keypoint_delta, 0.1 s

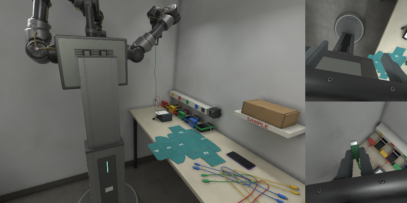R 33 -47 1572, 7 81 58, 99 0 -12, 15. L -382 14 1159, 0 100 0, 90 0 43, 110. Base. Camera 653, 1 32 95, 100 -3 0

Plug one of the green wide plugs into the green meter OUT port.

R505503502515501498486500501 L500500500 B500500500
